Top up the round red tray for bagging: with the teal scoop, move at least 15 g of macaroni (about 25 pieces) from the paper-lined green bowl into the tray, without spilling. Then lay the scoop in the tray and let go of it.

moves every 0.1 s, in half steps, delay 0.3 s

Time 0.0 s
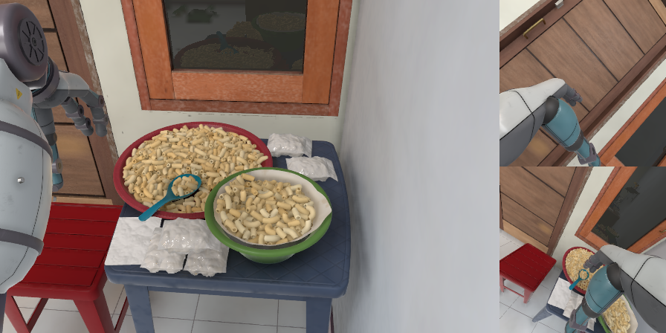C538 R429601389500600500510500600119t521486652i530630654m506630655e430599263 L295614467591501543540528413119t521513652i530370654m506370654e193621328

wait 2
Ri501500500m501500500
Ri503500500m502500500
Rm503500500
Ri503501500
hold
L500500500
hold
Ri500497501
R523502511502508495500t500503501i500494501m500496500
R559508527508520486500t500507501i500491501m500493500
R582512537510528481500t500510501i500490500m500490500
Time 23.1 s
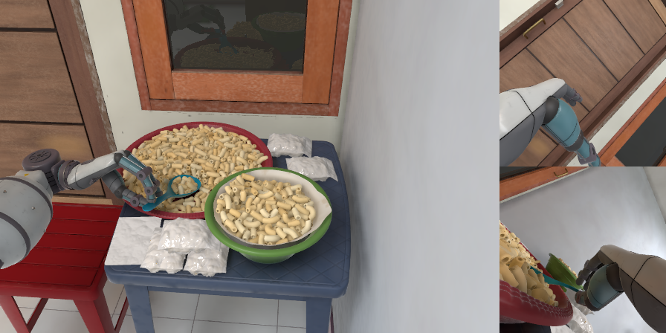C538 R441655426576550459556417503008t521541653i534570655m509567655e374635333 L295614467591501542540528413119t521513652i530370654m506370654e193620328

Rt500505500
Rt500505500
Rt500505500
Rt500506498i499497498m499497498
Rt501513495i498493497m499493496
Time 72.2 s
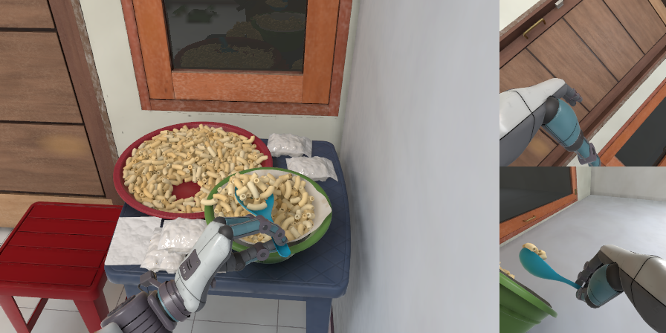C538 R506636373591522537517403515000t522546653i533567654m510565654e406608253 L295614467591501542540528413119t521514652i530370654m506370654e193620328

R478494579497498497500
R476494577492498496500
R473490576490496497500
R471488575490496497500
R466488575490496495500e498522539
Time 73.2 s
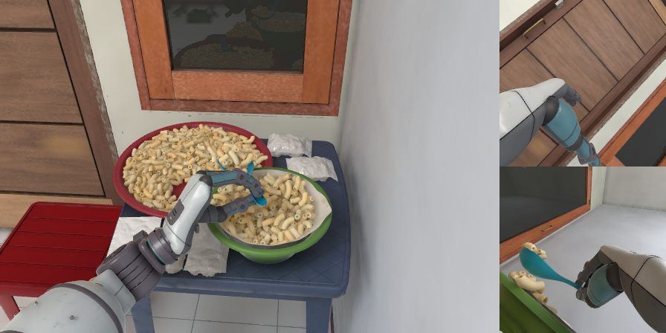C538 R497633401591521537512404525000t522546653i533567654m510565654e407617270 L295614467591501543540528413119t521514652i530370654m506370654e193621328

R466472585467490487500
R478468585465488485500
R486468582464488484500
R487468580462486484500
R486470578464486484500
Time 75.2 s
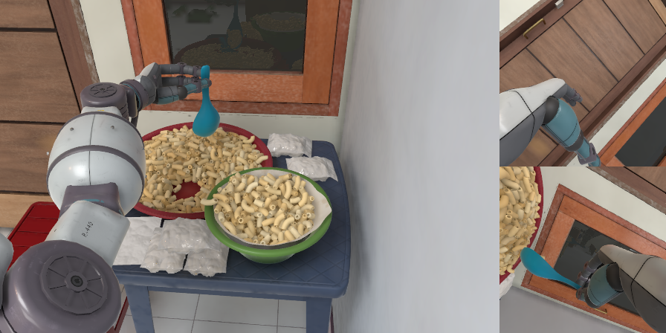C538 R468612476592510537463499593000t522546653i533567655m510565654e449596321 L295614467590501543541528413119t521514652i530370654m506370654e193620328

R468520546464496479500
R467522544464496479500
R471526541464494479500
R472528540464494479500
R475532537465494481500
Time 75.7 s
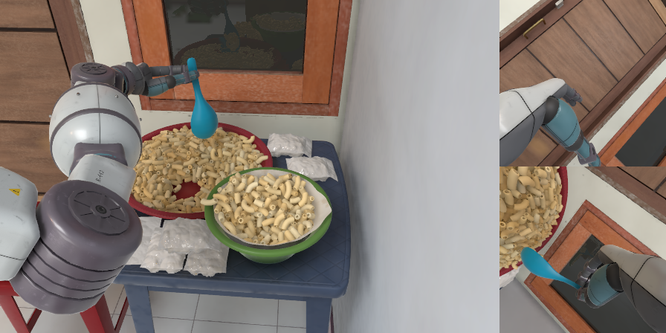C538 R461615488592503538463530588000t522546653i533567655m510565654e450593335 L295614467590501543541528413119t521514652i530370654m506370654e193620328

R475534531468496482500
R485522518479498489500
hold
R500498500498500501500
hold
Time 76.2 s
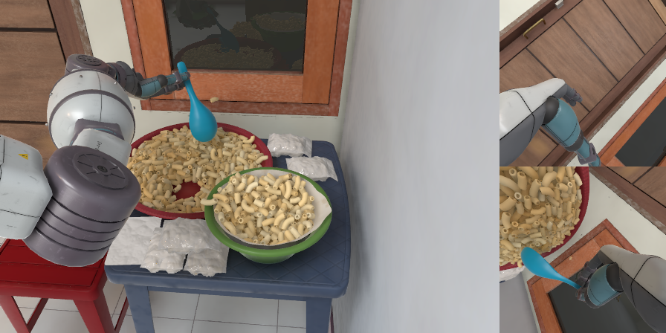C538 R453622498590497543468563571000t522546653i533567655m510565654e446592351 L295614467590501543541528413119t521514652i530370654m506370654e193620328

R500500500
hold
hold
R500500500
hold
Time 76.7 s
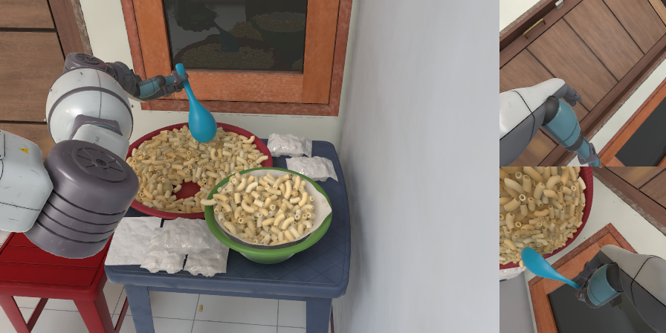C538 R452623498590498543469565570000t522546653i533567655m510565654e446591352 L295614467591501543540528413119t521514652i530370654m506370654e193620328

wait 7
Rt503525490i498489495m498488494
hold
hold
hold
R523472483509508507500
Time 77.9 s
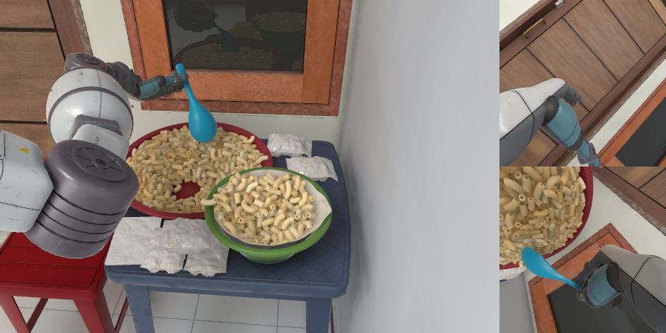C538 R452623498590498543469565570000t522546653i533567654m510565654e446592352 L295614467591501542540528413119t521514652i530370654m506370654e193620328

R548444463521518516500
R564426444529524519500
R562432436528526517500
R559438429529526515500
R557442423531524514500
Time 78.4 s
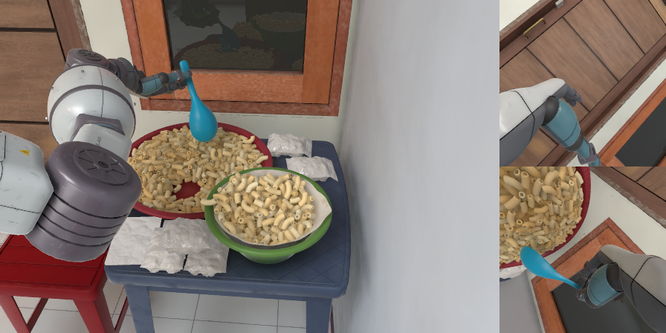C538 R459616494593501536470556577000t522546653i534567654m510565654e450590346 L295614467591501542540528413119t521514652i530370654m506370654e192620329

R555450413530522512500
R552454406529522508500e533474422
R550462400526520505500
R547468399525518504500
R547476399520516503500
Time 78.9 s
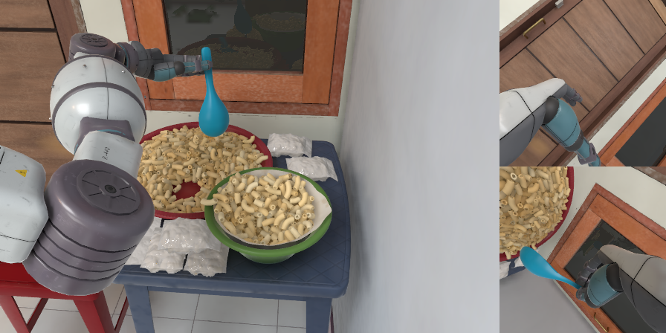C538 R474602473598508517481531593000t522546653i534567654m510565654e457585329 L295614467591501542540528413119t521514652i530370654m506370654e192620329

R547484397516514503500
R542490407511508500500e532434420
R537496418506504500500e535420434
R533498428e526430439
R530506433e504472432
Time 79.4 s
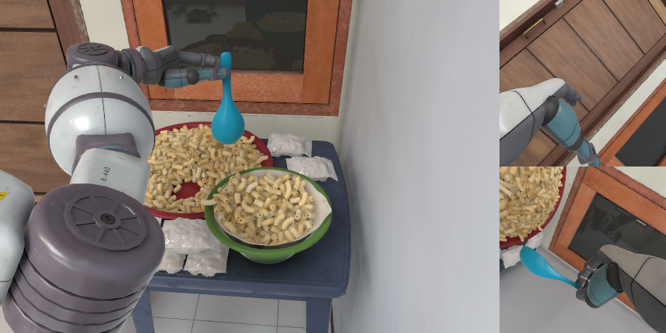C538 R485596449599510506492514599000t522546653i534567654m510565654e463576311 L295614467591501542540528413119t521514652i530370654m506370654e192620329

R529508436498500501500e479514420
R530510433497498499500e464536409
R532510426497496499500e464522405
R534516419495494498500i498490496
R536518414495492498500
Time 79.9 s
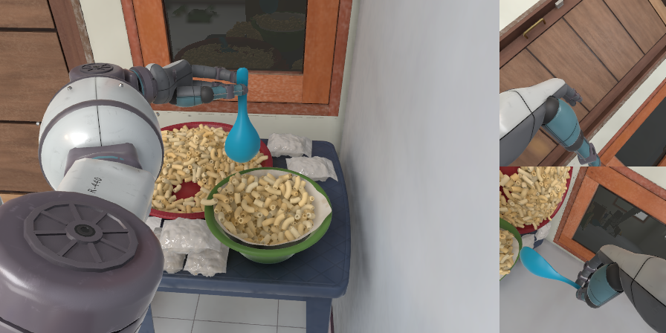C538 R494596428599510506493511599000t522546653i534567654m510565654e465567288 L295614467591501542540528413119t521514652i530370654m506370654e192620329

R540524406495492498500e460486393
R538536409497492499500e455494402
R533546422
R525556441508496504500
R519552459522498507500
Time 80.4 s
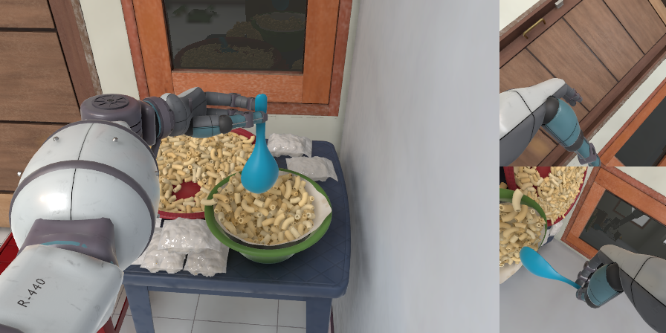C538 R504600407599509512487515598000t522546653i534567654m510565654e455565262 L295614467591501542540528413119t521514652i530370654m506370654e192620329

R513554467531500510500
R511552468538502509500e376630476
R511550468538500511500
R511552468538500511500e359628506
R508550471537502512500e370612519
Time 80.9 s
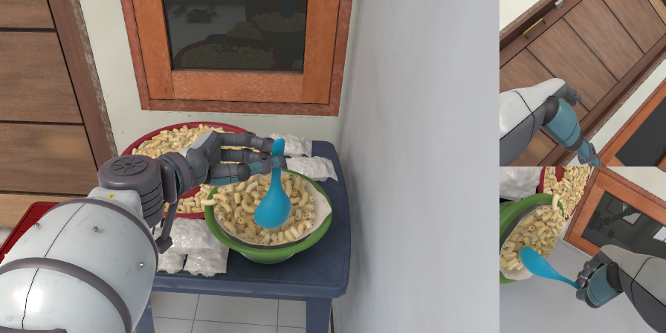C538 R508612395598512515485503599000t522546653i534567654m510565654e440579252 L295614467591501542540528413119t521514652i530370654m506370654e193621328

R508544476535502513500e389592529
R509540479535502513500e413568530
R510542481535504513500e450540521
R507542485535504515500e492508507
R508540488538504516500
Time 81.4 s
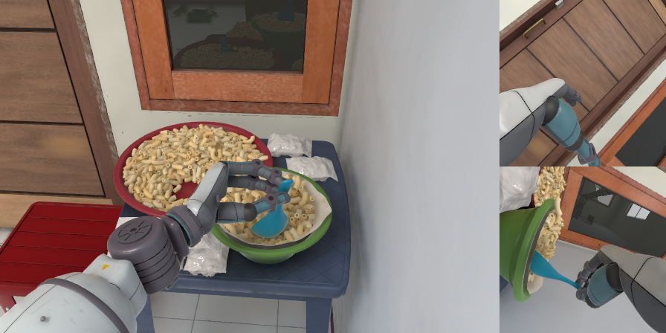C538 R510625388597517519488466593000t522546653i534567654m510565654e405610255 L295614467591501542540528413119t521514652i530370654m506370654e193621328

R508538488538504516500
R507534491538506516500
R505526492537506518500
R505520492539506518500
R504514488538506516500
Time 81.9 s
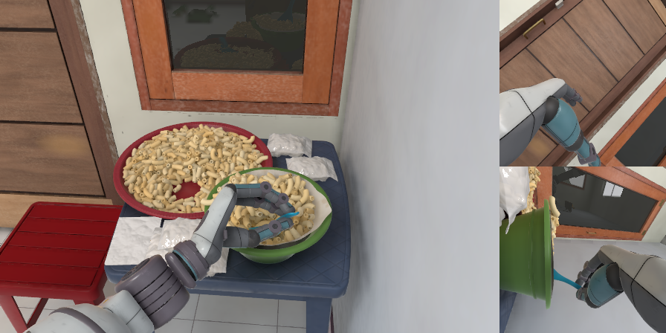C538 R512636384595522522497438578000t521546653i534567654m510566654e406610256 L295614467591501542540528413119t521514652i530370654m506370654e193620328

R499508485537508512500
R494500485533510509500
R492494484534510506500t505525490i498492497m497486493
R492490484534510506500
R492488484536508504500
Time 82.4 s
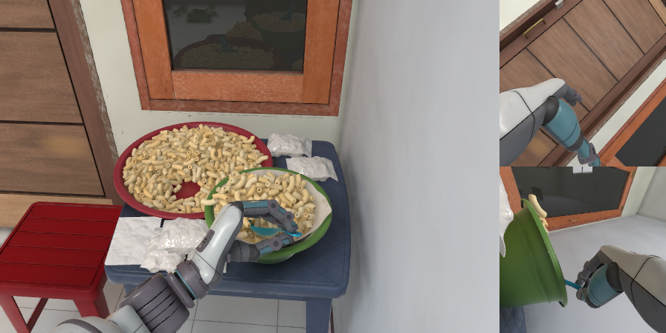C538 R512640382593528525510417555000t521546653i534566654m510567655e403613258 L295614467591501542540528413119t521514652i530370654m506370654e193620328

R493486486537508501500
R492484490535506497500
R492486495530506495500m500487494
R495490498518504496500
R499496498
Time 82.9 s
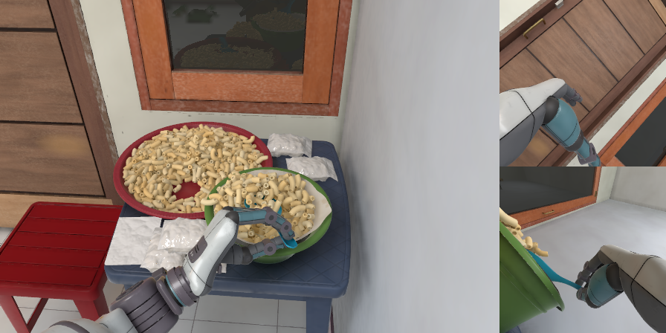C538 R510638378594524526516406530000t521546653i533567654m508566654e400616261 L295614467591501542540528413119t521514652i530370654m506370654e193620328

hold
Rm498486492
hold
hold
hold
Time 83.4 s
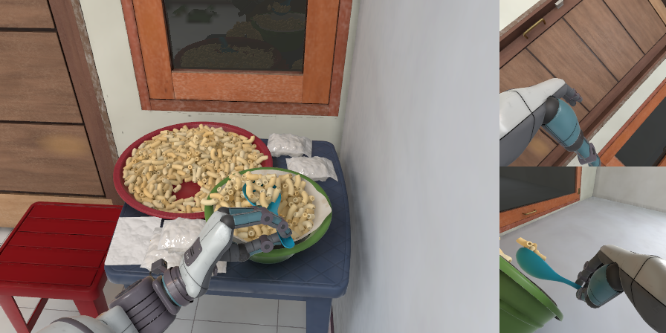C538 R508636377595518527514402517000t522546653i533567654m510566655e398618264 L295614467591501542540528413119t521514652i530370654m506370654e193620328

hold
hold
R515496499491500499500
R532494499483500494500
R543490501476500488500e537484497
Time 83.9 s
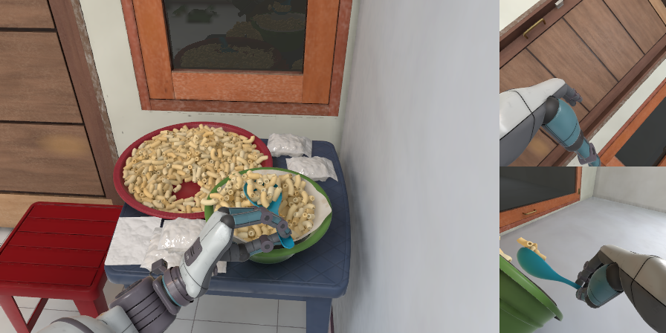C538 R508636377595518527514402517000t522546653i534567654m511566654e398618264 L295614467591501542540528413119t521514652i530370654m506370654e193620328

R540492504475498484500e539482500
R504492499478498482500
R473492495485498484500
R490500497
R533496507499500498500
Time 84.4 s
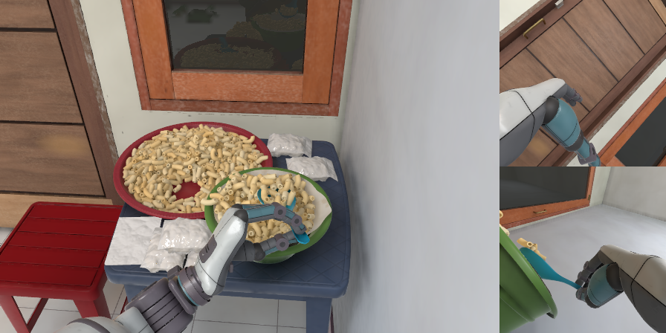C538 R516634377596514524505406533000t522546653i534567654m511566654e405614263 L295614467591501542540528413119t521514652i530370654m506370654e193620329

R523504504509500507500
R482514492519502516500
R471512490527502522500
R492504496529502521500
R510502503520500514500
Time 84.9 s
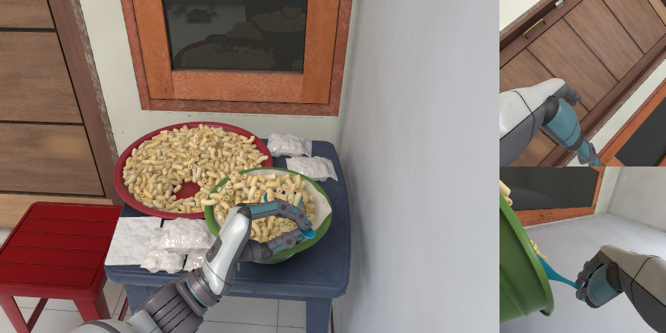C538 R516634377596512525503406534000t522546653i534567654m511565654e405614262 L295614467591501542540528413119t521514652i530370654m506370654e193620329

hold
hold
hold
hold
Rt504524490m497485492
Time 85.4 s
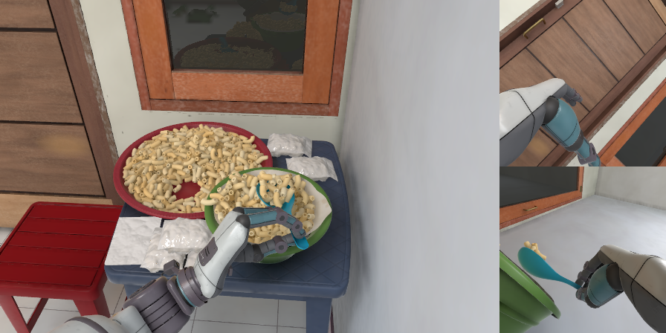C538 R515636377595519526515403518000t522546653i534567654m511565654e402617264 L295614467591501542540528413119t521514652i530370654m506370654e193620328

hold
R501502502
hold
R500500500
hold
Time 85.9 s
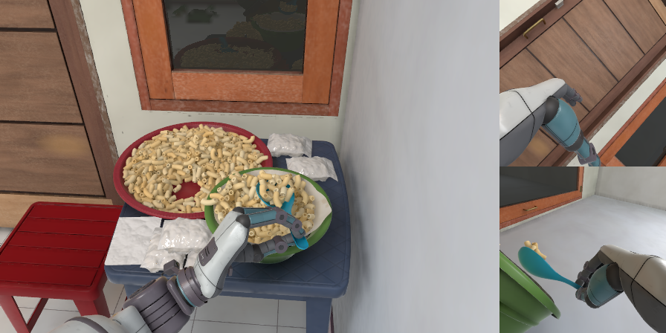C538 R514636377595519526515403518000t523546653i534567654m512565654e402617265 L295614467591501542540528413119t521514652i530370654m506370654e193620328

hold
hold
R479482523493502503500
R458464548482506504500e457526516
R443460564482508504500e442538534
R442474562486510503500
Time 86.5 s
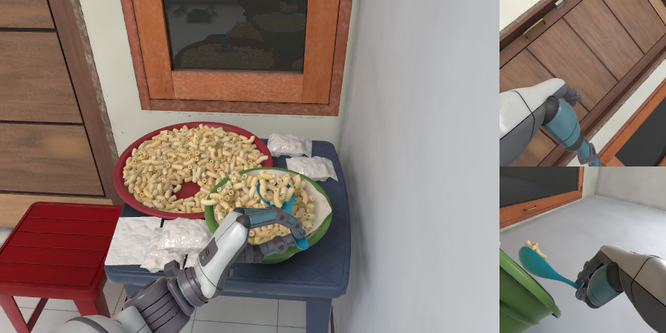C538 R514636377595519526515403519000t523546653i534567654m512565654e402617265 L295614467591501542540528413119t521514652i530370654m506370654e193620328

R438488564494512500500
R435496565496512500500
R432500568498514501500e477528558
R431500571497514499500e488522558
R427502574495516498500e500518564
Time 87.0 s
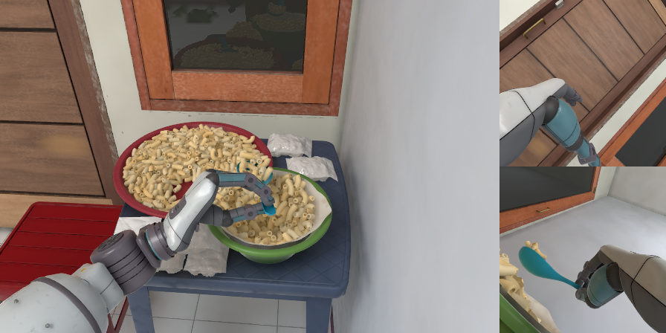C538 R501629392596525515520406528000t523546653i534567654m512565654e389625274 L295614467591501542540528413119t521514652i530370654m506370654e193620328

R423502580491518499500e505516571
R422498583485520499500e505516577
R427494585478518498500e499516584
R440486580470512499500e505510571
R458478576464506501500e513504557
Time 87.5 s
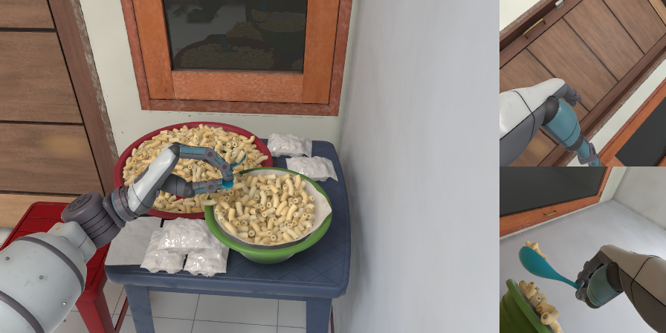C538 R480629412597524498524408531000t523546653i534567654m512565654e386632293 L295614467590501543541528413119t521514652i530370654m506370654e193620328

R473472566461502504500e508502548
R483470562459500505500
R486470559459500505500
R488470560458498503500
R491472561459498505500
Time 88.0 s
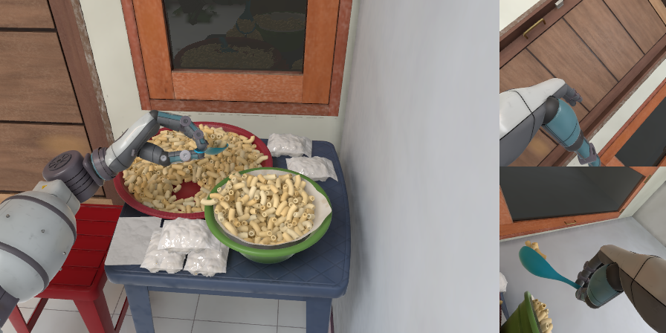C538 R470623429596523484527422556000t523546653i534567654m512565654e387634309 L295614467590501543541528413119t521514652i530370654m506370654e193620328

R495474560459500505500
R495476562459500505500
R498480563458500503500
R500480564459498505500
R500484564459500505500
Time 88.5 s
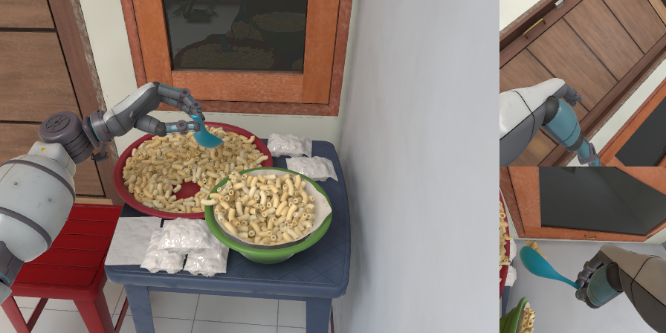C538 R468616444595519477530448580000t523546653i534567654m512565654e386634323 L295614467591501543540528413119t521514652i530370654m506370654e193620328

R502488563459500505500
R504492562459500505500
R508494561459498505500
R507498559459498505500
R505502560459498505500
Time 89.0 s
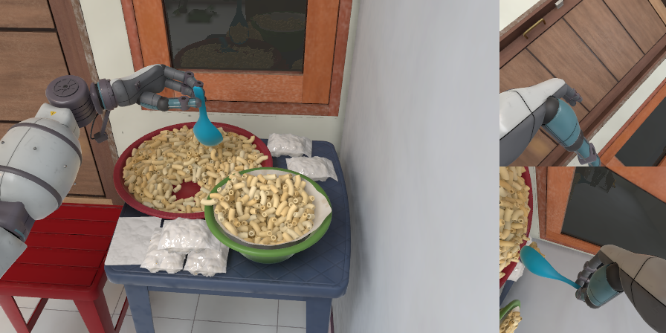C538 R468613459595513471531477592000t523546653i534567654m512565654e386632338 L295614467590501543541528413119t521514652i530370654m506370654e193620328

R505506560459498505500
R505512560459496505500
R507516557459496505500
R506520555460496507500
R505522554460496507500
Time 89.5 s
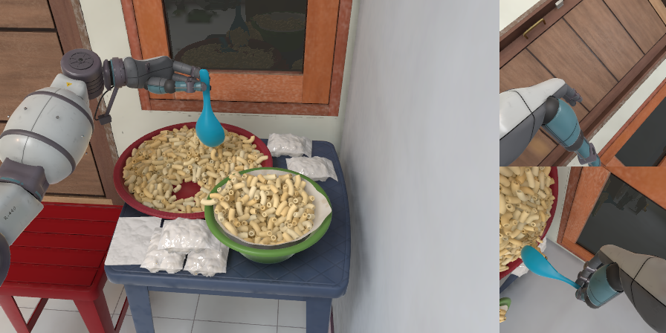C538 R470613475595505469530516594000t523546653i534567654m512564654e389625359 L295614467590501543541528413119t521514652i530370654m506370654e193620328

R504526552460494507500
R505530547460494508500
R504532544460494508500
R504532539462496508500
R501522525474498505500
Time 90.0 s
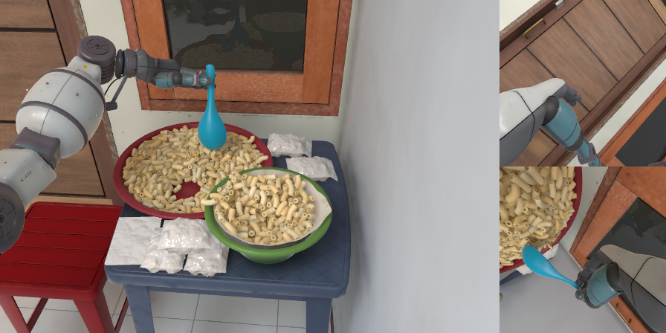C538 R471618488596498472525546585000t523546653i534567654m512564654e390619372 L295614467590501543541528413119t521514652i530370654m506370654e193620328

hold
R500502500499498503500
hold
hold
R501498497502502499500
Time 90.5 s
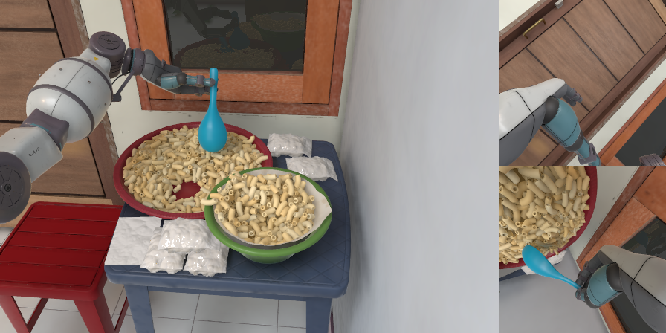C538 R471623495597497475521565573000t523546653i534567654m512564654e391612382 L295614467591501543540528413119t521514652i530370654m506370654e193620328

R506490487512512498500
R509482473522522496500
R510476464529526493500
R507478461531526491500
R503480458531526491500e518504487
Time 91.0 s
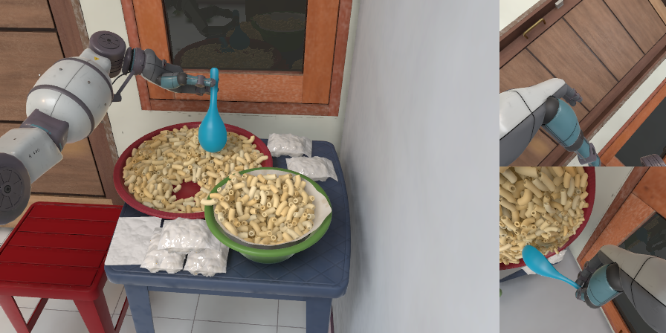C538 R472621492595498468527559576000t523546653i534567654m512564654e390612382 L295614467591501542540528413119t521514652i530370654m506370654e193620328

R499480458531526491500e526504484
R497482452532526488500
R490486450532524488500
R485488450534522487500
R479490450533520485500
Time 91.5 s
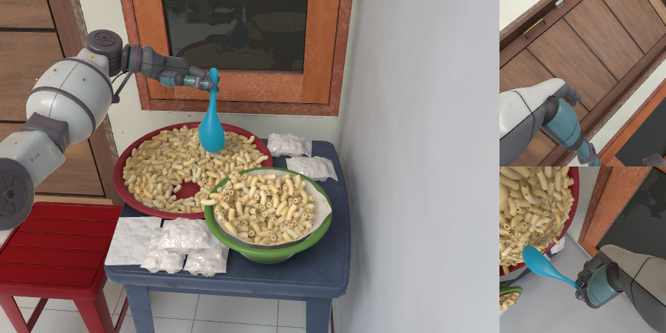C538 R472616480585503448548534581000t523546653i534567654m512564654e393614378 L295614467591501542540528413119t521514652i530370654m506370654e193621328

R476496447533520485500
R473500446532518484500
R469504445534516483500
R466508444534512483500
R464512443536510482500e501524446
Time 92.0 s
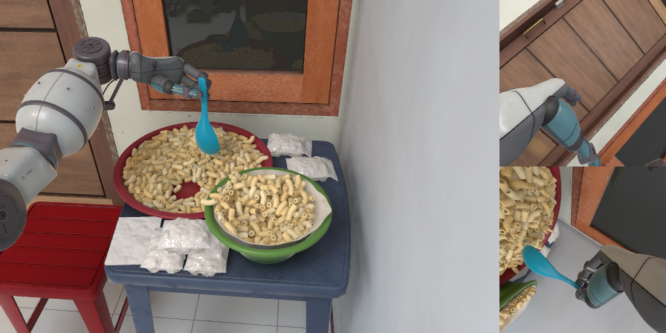C538 R467615466576511436564504577000t523546653i534567654m512564654e390619371 L295614467591501542540528413119t521514652i530370654m506370654e193621328

R464516445535508480500e506522442
R464522445535506480500
R464528443535504480500
R464532443535502478500
R466536442535498478500
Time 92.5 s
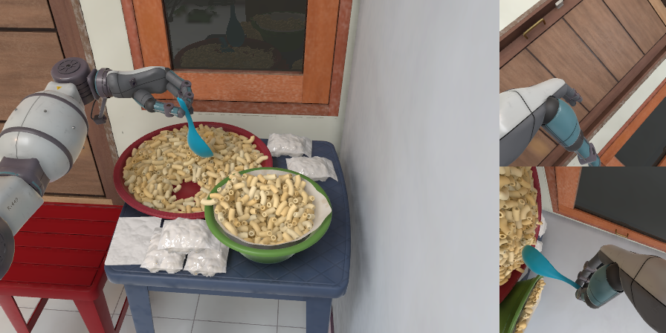C538 R458619452573521435568471567000t523546653i534567654m512564654e388626357 L295614467591501542540528413119t521514652i530370654m506370654e193620329

R466542444535496478500
R468548444535494480500
R471554445535494480500t502524490
R474560448535494480500
R478564453535494480500
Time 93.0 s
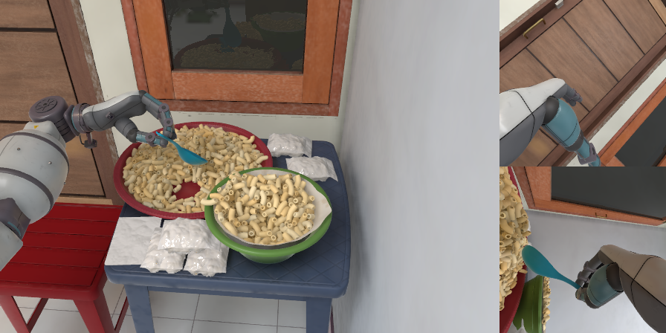C538 R451627440578526443560443556000t523546653i534567654m512564654e386631342 L295614467591501542540528413119t521514652i530370654m506370654e193620329

R482570458534496483500
R486572469530500484500
R488570479527504486500
R489562489522506490500
R490554495515506494500
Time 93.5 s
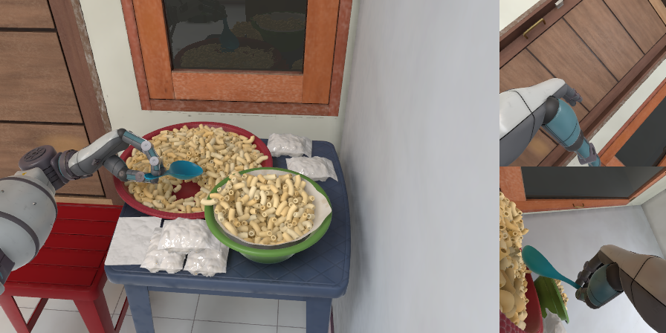C538 R445645427585529456545418535000t523545653i534567654m512564654e383634327 L295614467591501542540528413119t521514652i530370654m506370654e193620328

R493534498507504497500
hold
hold
hold
hold
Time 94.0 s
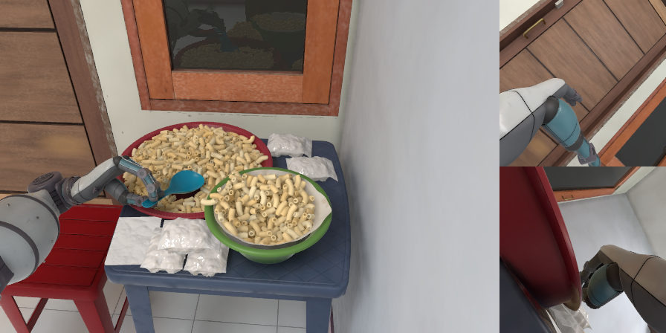C538 R442656426586528457541412524000t523545653i534567654m512564654e379634331 L295614467591501543540528413119t521514652i530370654m506370654e193620328

hold
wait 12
Rt501524491
hold
hold
hold
